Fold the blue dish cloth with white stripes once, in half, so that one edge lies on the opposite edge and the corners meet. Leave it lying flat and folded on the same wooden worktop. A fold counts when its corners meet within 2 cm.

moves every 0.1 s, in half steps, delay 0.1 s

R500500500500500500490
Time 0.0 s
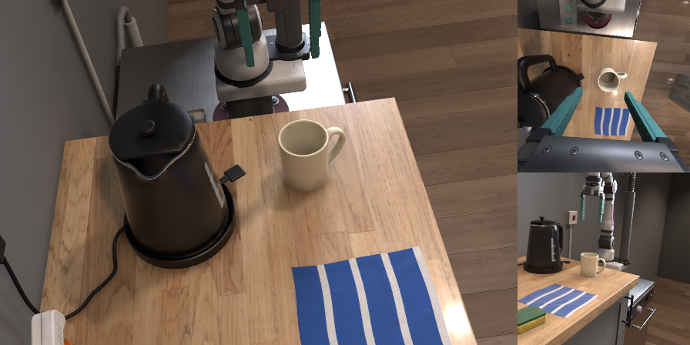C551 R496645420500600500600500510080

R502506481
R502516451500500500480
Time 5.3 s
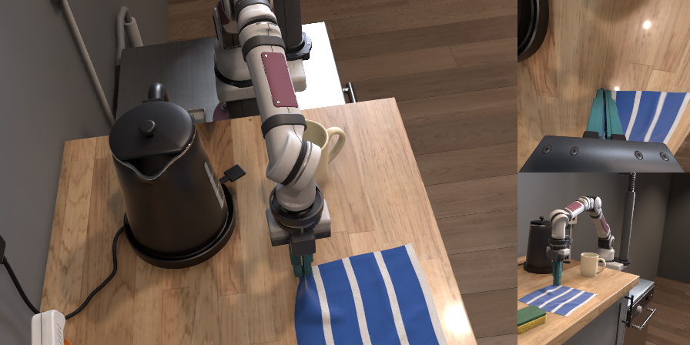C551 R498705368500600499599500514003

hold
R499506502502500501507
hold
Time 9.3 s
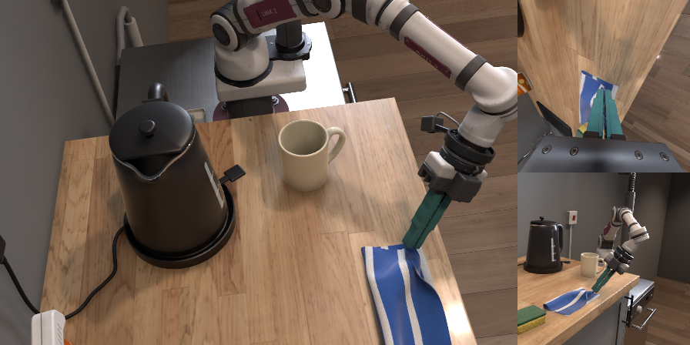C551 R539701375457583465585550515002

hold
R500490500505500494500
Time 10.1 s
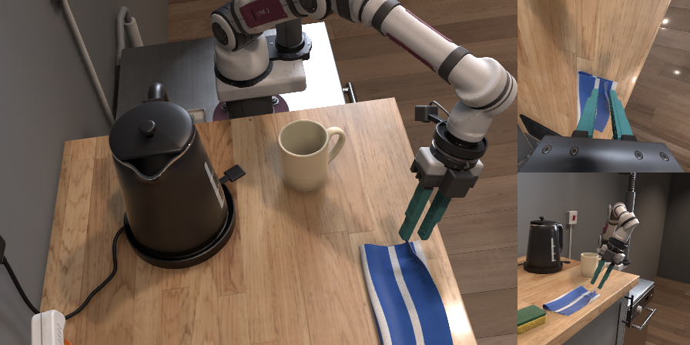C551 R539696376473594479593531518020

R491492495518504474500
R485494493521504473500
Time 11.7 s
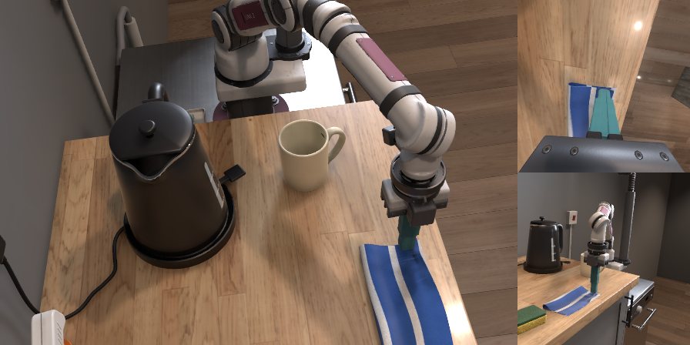C551 R538703376500600500599500516000

R516506505
R510506503
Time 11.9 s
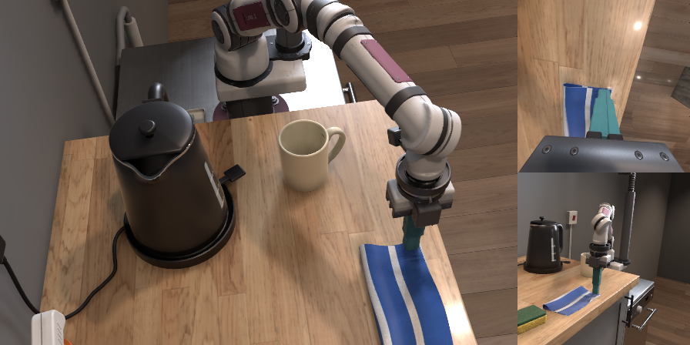C551 R540704377500600500599500516000

R504510501
hold
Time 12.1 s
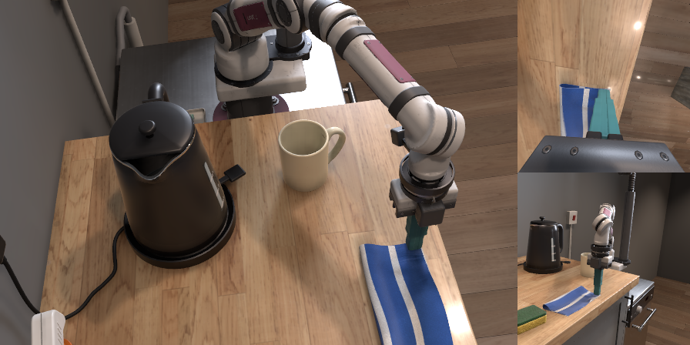C551 R541704377500600500599500516000

hold
R500496500
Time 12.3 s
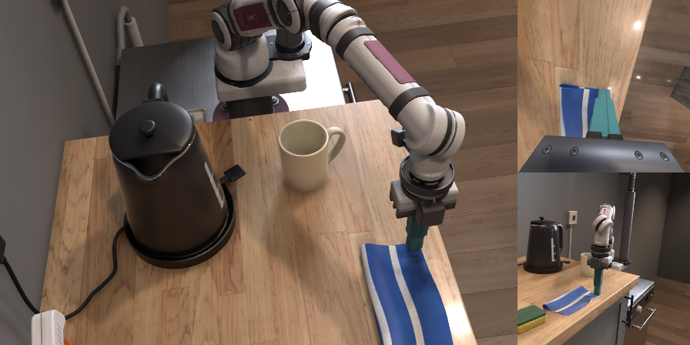C551 R541705377500600500599500516000

R500484500
R498466503
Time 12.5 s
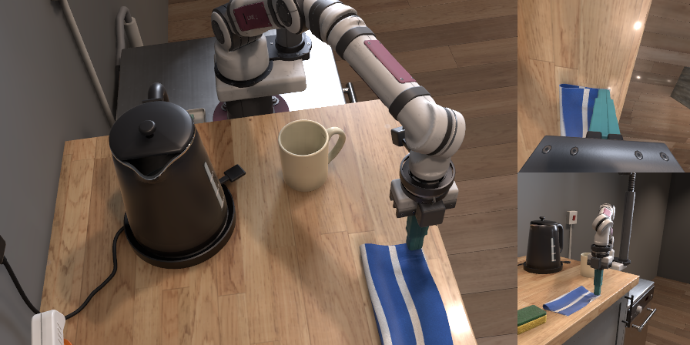C551 R541704377500600500599500516000

R497450508500500500517
R492434514
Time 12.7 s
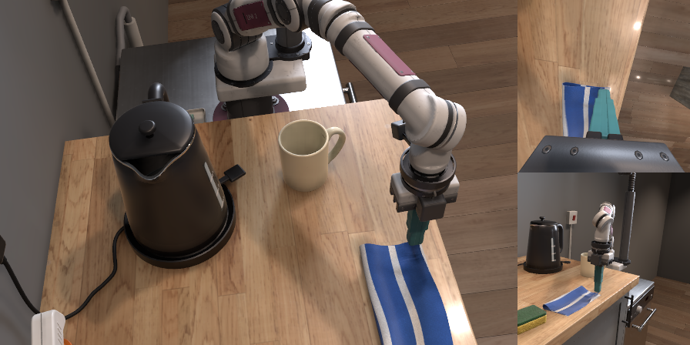C551 R541700378500600500599500516000

R487424523502500501540
R482420529502500501540
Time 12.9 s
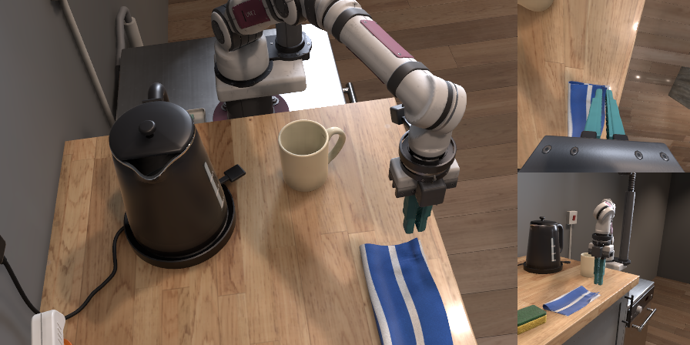C551 R540693379500600500599500516013

R479422534502500501540
R477434536500500500540
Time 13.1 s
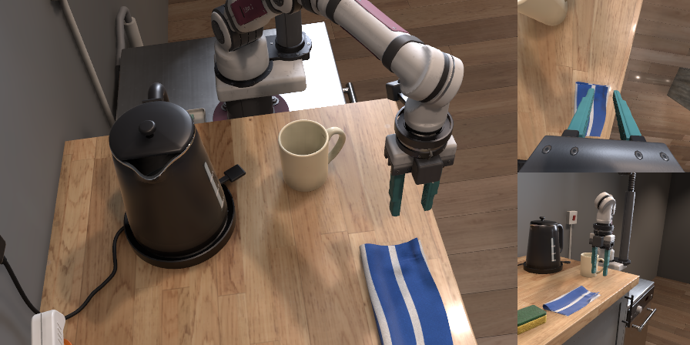C551 R538685382500600500599500516042

R480448532500500500531
R487470523
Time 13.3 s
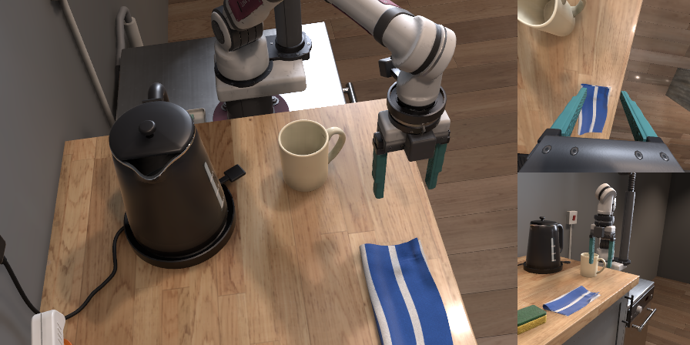C551 R536678386500600499599500516071

hold
hold
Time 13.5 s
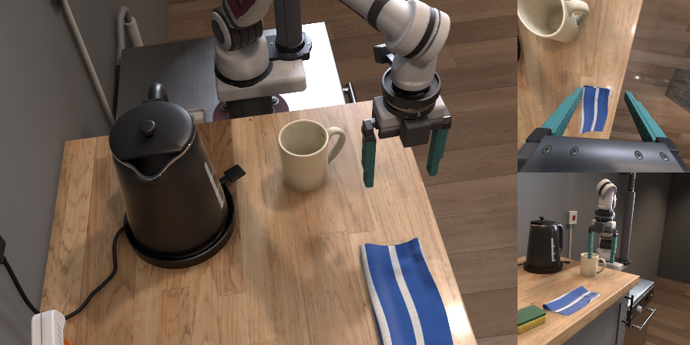C551 R535675388500600499599500516080

R500500500
hold
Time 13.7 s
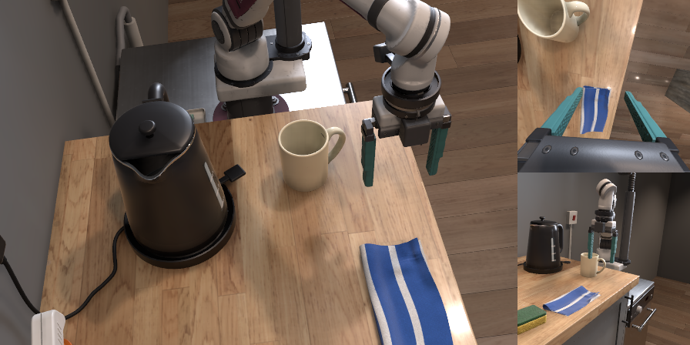C551 R535675388500600500599500516080

hold
hold
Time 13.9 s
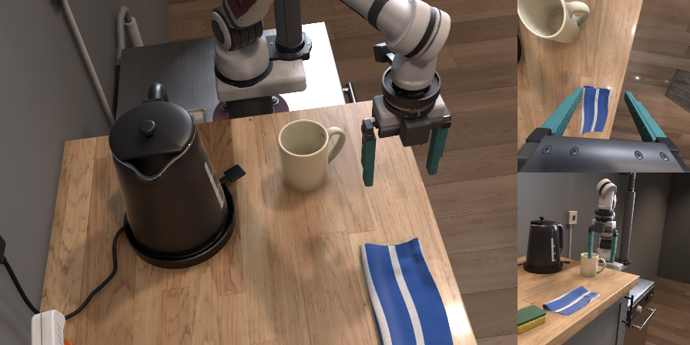C551 R535675388500600500599500516080

hold
hold
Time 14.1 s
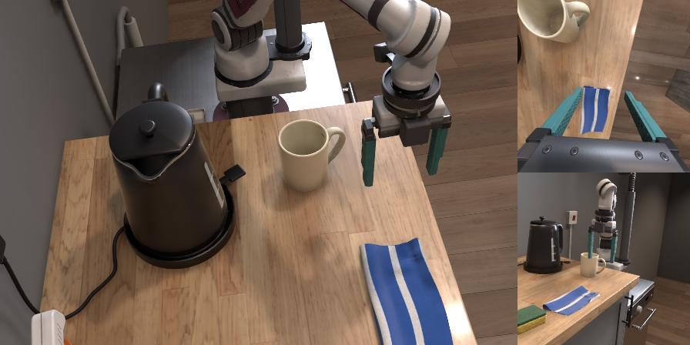C551 R535675388500600500599500516080

hold
hold
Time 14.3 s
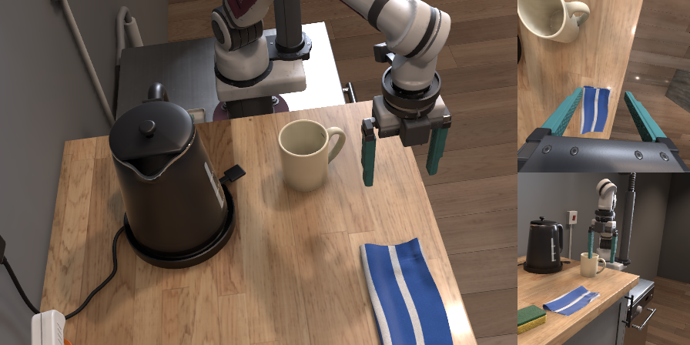C551 R535675388500600500599500516080

done
